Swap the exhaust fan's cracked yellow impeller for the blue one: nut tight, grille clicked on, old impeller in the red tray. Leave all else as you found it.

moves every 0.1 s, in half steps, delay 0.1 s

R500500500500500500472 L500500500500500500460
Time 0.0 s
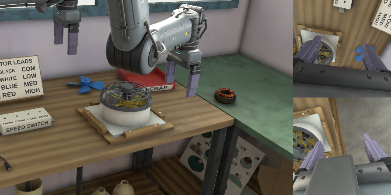C525 R537626533500600500555500417094e499570451 L446615565500600500445500583094e382566502

R491498491 L503502488500504500460
R476496478 L508502467500508500460
R454494460 L517504443500514500500
R436490447 L525506423500520500460
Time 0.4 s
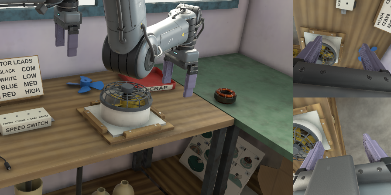C525 R535626531500600500555500417094e498571448 L447615561500600500447500585089e380565502

R427488438 L529508410500524500460
R424488435 L532508402500526500460
R423486433 L532510397499526498460
R423486433 L530512398497526499469
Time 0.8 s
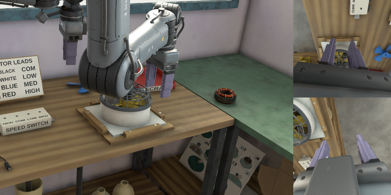C525 R517623516500600500555500417066e488576433 L454617539499600501465499594024e368560513

R422488431 L522520398497528499500
R425488432 L513530400499530498500
R433490441 L503536416498528492500
R451492459 L502534441497524479500
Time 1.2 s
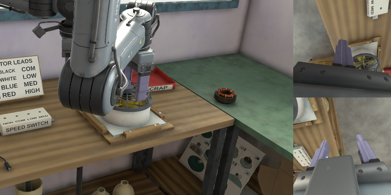C525 R502620503500600500555500417066e482577415 L457621520500600501484499599000e368560534

R461494470 L502532450494522470500
R466494472 L500530451493522468500e526474612
R471494472 L494536452494522465500e533480591
R475496477 L486546453497522462500
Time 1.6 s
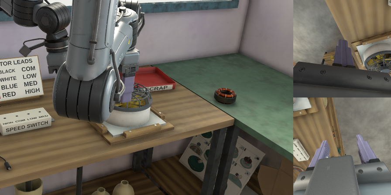C525 R492618494500600500555500417066e481575405 L457630506521598496504504600000e371556555

R478498482 L481546460501522462500
L484536472503518470500
R499500498 L489522483501512479500
L497510495
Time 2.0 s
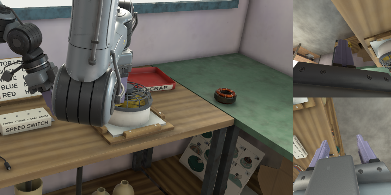C525 R488618491500600500555500417066e481575401 L453638498544590491519501598000e372554560

hold
L500500500
hold
B500500501
B502498505
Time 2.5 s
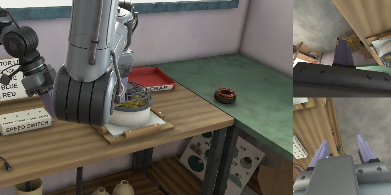C525 R488618491500600500555500417066e481575401 L453639498546588491520500598000e372554560

B504496511
B506494518
B508493525
B511491532
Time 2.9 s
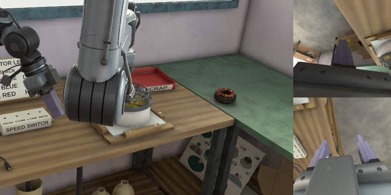C525 R490618492500600500559500419066e485575402 L454639498546588492516500599000e371554557

B513489537
B515487543
B517485549
B519484554
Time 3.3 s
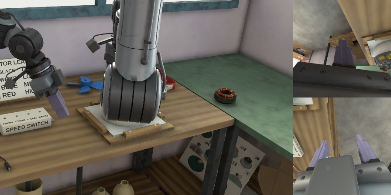C525 R494618497500600500568500427066e500575407 L458639498547589498504500600000e368554548

B521483559
B522481564
B523480568
B525479571
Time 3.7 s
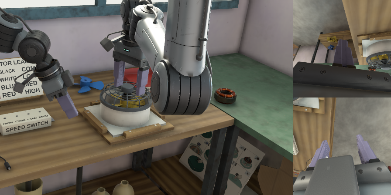C525 R500618505500600500581500441066e522575417 L464639499546588507485500599000e367554532

B527479574
B527478577
B528477579
B529477581
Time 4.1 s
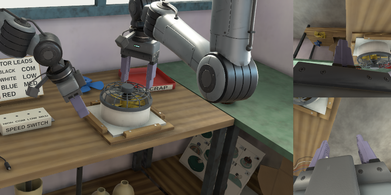C525 R505618517500600500592500462066e546575436 L471639503543589517462500593000e369554512

B529477582
B529477583
B529476583
B529476581
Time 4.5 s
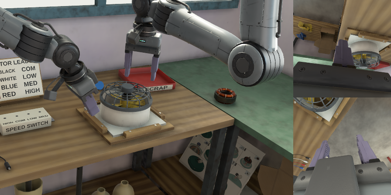C525 R507618530500600500599500486066e567575462 L478639508537589528440500580000e376554491

B529477580
B528478579
B527478577
B526479574
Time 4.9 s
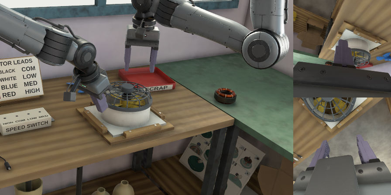C525 R505618543500600500599500511066e581575492 L483639515529588536422500563000e389554473

B525479571
B524480568
B522482564
B520483559
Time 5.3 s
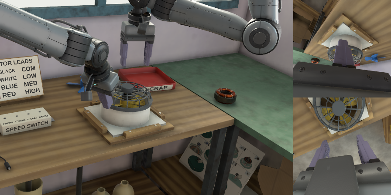C525 R502618554500600500595500532066e586575522 L486639521521588542410500544000e403554460

B518484554
B517486548
B515487542
B513489537
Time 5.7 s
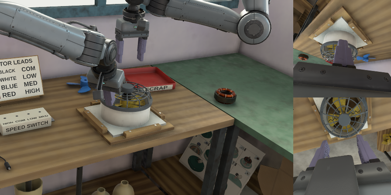C525 R497618561500600500588500547066e586575544 L487639527514588545404500529000e416554452

B510491531
B508493524
B506494518
B504496511
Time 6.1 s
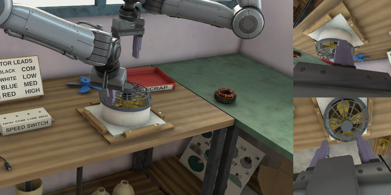C525 R494618565500600500584500555066e584575557 L487639529510588546402500520000e424554449

B501498505
hold
hold
hold
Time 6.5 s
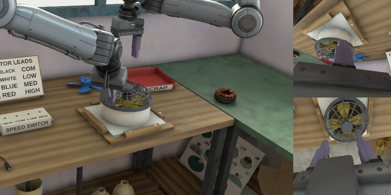C525 R494618566500600500583500556066e583575560 L487639530509589546402500519000e426554448

hold
hold
hold
R500508500e500508500 L500508500e500508500
R500524500e500524500 L500524500e500524500
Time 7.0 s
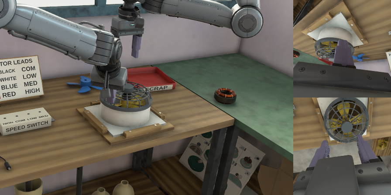C525 R494618566500600500583500556066e583575560 L487639530509588546402500519000e426554448

R500540500e500538500 L500540500e500538500
R500548500e501542502 L500548500e501544502
R500548500e501540502 L500550500e501544502
R500544500e500540500 L500544500e501540502
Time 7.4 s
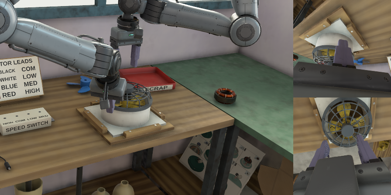C525 R494627566500600500583500556066e583582560 L487649530509588546402500519000e426561448

R500540500e500540500 L500538500e500540500
R500530500e499540498 L500530500e499538498
R500516500e499530498 L500516500e498526496
hold
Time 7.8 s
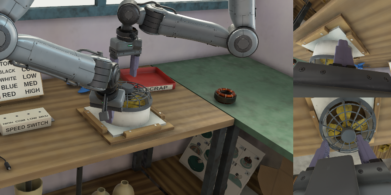C525 R494635566500600500583500556066e583591560 L487657530509588546402500519000e426570448

hold
R500500500
hold
R500502500500500500496
R508512503 L507510510
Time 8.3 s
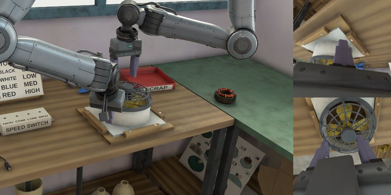C525 R494635566500600500583500556066e583592560 L487657530509588546402500519000e426571448

R520524506 L516524524
R525532506 L524536537
R518534505 L527542543
R508534503 L519540535
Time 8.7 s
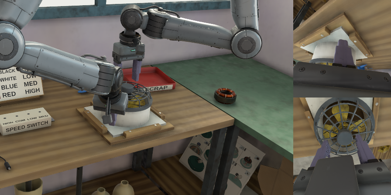C525 R497640566500600500583500556062e587591560 L490661535509588546402500519000e430576451

R503530501 L511532523
R500518500 L504526514
L502524508
L500516504
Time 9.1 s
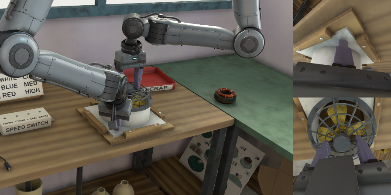C525 R498646567500600500583500556062e589591560 L493669540509588546402500519000e435581456

R501500502500500500460
R501500502500500500460 L499516503501500502500
R501500502500500500460
hold
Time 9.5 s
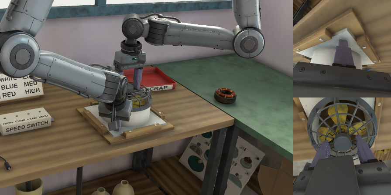C525 R498646567500600500583500556062e588591560 L493669541509588546402500519000e435581457

hold
R501498502500500500460
R500498500500500500490
R500498500500500500490
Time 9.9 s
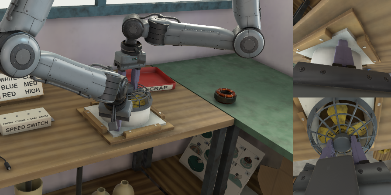C525 R498646567500600500583500556040e589591560 L493669541509588546402500519000e435581457

R500498500500500500490
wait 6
R501494502
R499490503
R500486504
R501482506
R502480508
R503490505
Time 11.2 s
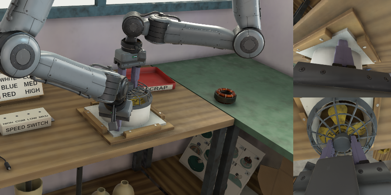C525 R498644568500600500583500556040e589591560 L493669541509588546402500519000e435581457

R502496504
hold
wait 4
R504500503
hold
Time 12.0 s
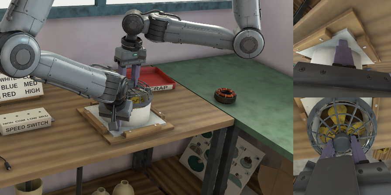C525 R498643568500600500583500556040e588591559 L493669541509588546402500519000e435581457

hold
hold
R504480503 L498500492
R509462509 L496478482
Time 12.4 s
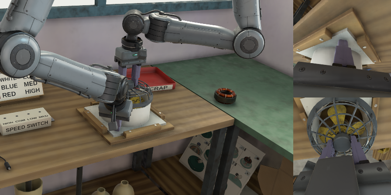C525 R499642568500600500583500556040e589591559 L493669541509588546402500519000e435581457

R528466527 L495446471496500500500
R549480547 L493426466490500502540
R554492554 L497428475482500504540e491488491
R549500548 L497438484472500507540e506508513
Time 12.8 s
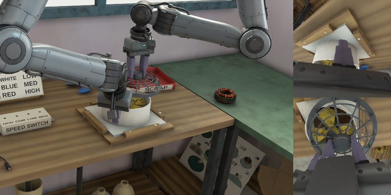C525 R506636576500600499583500556040e593589555 L492657534508591541402500519000e432577452

R542504546 L494442492468500507540e517528536
R539504539 L502456495474508506534e514536553
R532502531 L504474500483518506500e499532567
R526502527 L501486506488524508500e488528581
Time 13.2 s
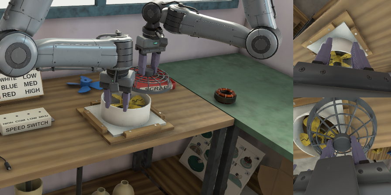C525 R515636584500600500583500556040e597586547 L492646533505597524402500521045e434581458

R524502526 L501488511490526507500e471524607
R525502526 L502488510492526506500e451514630
R532502534 L499490512493534508500e449498606
R548504550 L500492518494564512500e472492538
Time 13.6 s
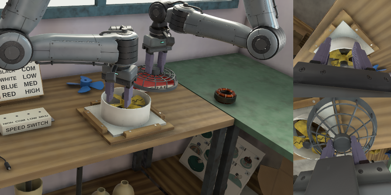C525 R521637590500600500583500556040e597585541 L492643534504599516408497540051e427586480

R566508564 L505494524495590513500e500498491
R575514569 L507498530497600512500e522506476
R567526566 L508500536499602512500
R550556549 L506502537498602510500
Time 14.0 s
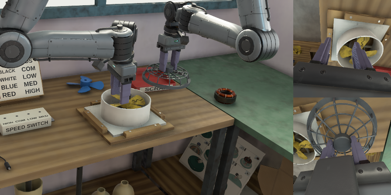C525 R536639605500600499583501556040e587584530 L493642540502599510457492590051e426585483

R531580532 L506502535498602510500
R514588515 L507502534498602510500
R503580507 L507502539499602507500e539512499
R501558502 L506502537498602505500
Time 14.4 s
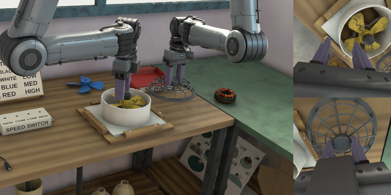C525 R541656610500600500583500556040e579586530 L495642549501600507534493594051e434588480

R500540500 L508502536498602505500
R499530498 L507502534498602505500
R498522501 L506500537498604505500
R500510500 L506500537498602505500
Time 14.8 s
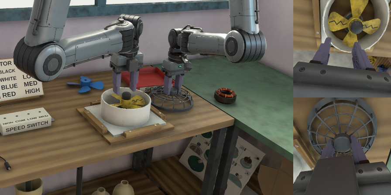C525 R541665610500600500583500556040e579587531 L496643555501600504586497551051e445591480

R500502500 L506502537497600504500e553510510
L507502532496594502500e565508507
L507502528498582501500e564504509
L504500522498562501500e551502514
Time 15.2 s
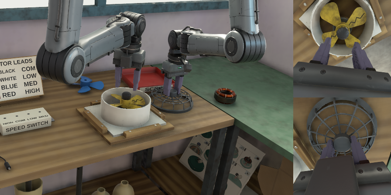C525 R541666610500600500583500556040e579587532 L497643563500600501597500477051e457593482

L502500514498540501500e535502512
L501500506500518500500e518500505
hold
L499500498500500500500
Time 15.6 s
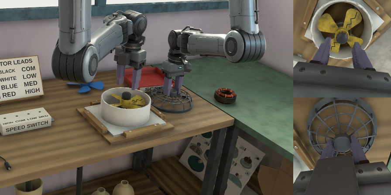C525 R541666610500600500583500556040e579587532 L498643567500600500584500446051e465594484

hold
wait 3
R499500498
hold
hold
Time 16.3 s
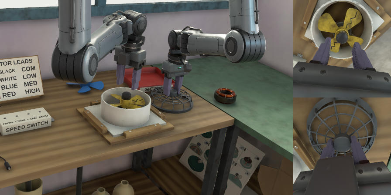C525 R541666610500600500583500556040e579587532 L498643567500600500584500446051e465594484

R498500501500500500522
hold
hold
R500500500
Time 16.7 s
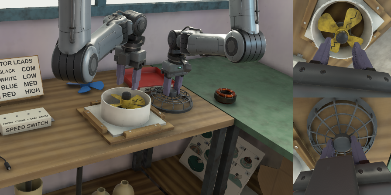C525 R541666610500600500583500556040e579587532 L498643567500600500584500446051e465594484

hold
hold
L500502500500500500496
R500490500 L501512502
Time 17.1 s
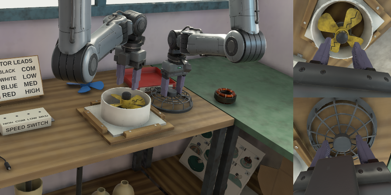C525 R541666610500600500583500556062e579587532 L498643567500600500584500446051e465594484

R500476500 L501526502
R500462500 L499532503e497502508
R500454500 L499532503e499502512
R502456499 L501530502e494502512
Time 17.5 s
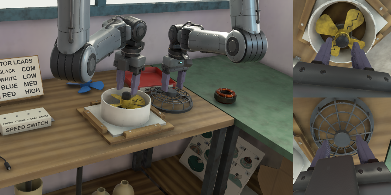C525 R541661610500600500583500556062e580586531 L498648567500600500584500446047e464594485

R502468499 L501526502
R500482500 L500518500
hold
hold
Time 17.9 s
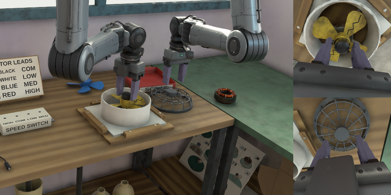C525 R541653610500600500583500556062e580586529 L498654567500600500584500446047e462594487

L499500498500500500460
L499500498500500500460
L500500500500500500460
hold
L500500500500500500464
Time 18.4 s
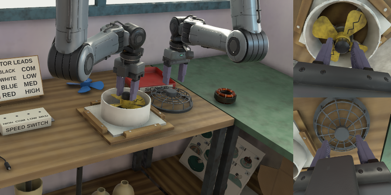C525 R541654610500600500583500556062e580586529 L498654567500600500584500446037e462594487

hold
hold
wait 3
L500498500500452500500
L500498500500404500500
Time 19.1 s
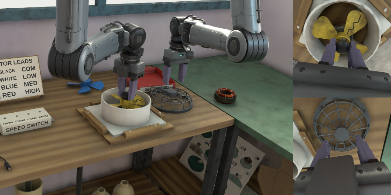C525 R541654610500600500583500556062e580586529 L498654567500600500587500451031e462594487

L500498500500388500500
L500498500500388500500
L500498500500388500500
L500498500500388500500
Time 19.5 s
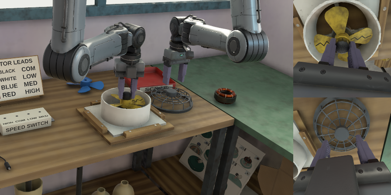C525 R541654610500600500583500556062e580586529 L498654567500600500595500533031e460594486

L500498500500388500500
L500498500500386500500
L500498500500388500500
L500498500500388500500
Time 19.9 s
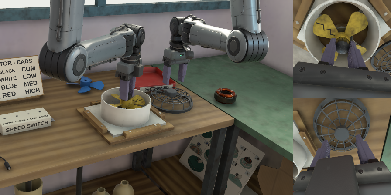C525 R541654610500600500583500556062e580586529 L498653567500600500536500593031e458594486

L500498500500388500500
L500498500500388500500
L500498500500388500500
L500498500500388500500
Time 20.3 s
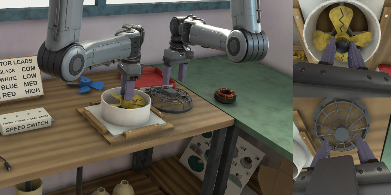C525 R541654610500600500583500556062e580586529 L498653567500600500452500588031e456594488

L500498500500388500500
L500498500500388500500
L500496500500388500500
L500496500500388500500
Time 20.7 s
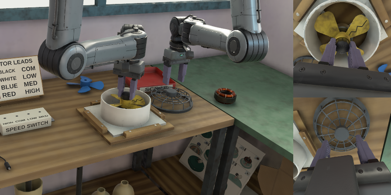C525 R541654610500600500583500556062e580586530 L498653567500600501402500521031e456594492

L501496502500386500500e502500537
L501496502500388500500
L501496502500388500500e499500516
L501496502500388500500e497500504
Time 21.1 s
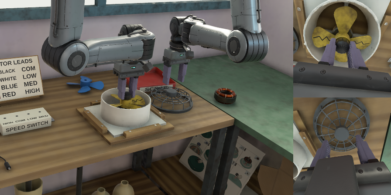C525 R541654610500600500583500556062e580586530 L498653567499600500421500439031e457594498

L500496500500388500500e497500504
L501496502500388500500e497500504
L501496502500388500500e496500502
L501496502500386500500e496500502
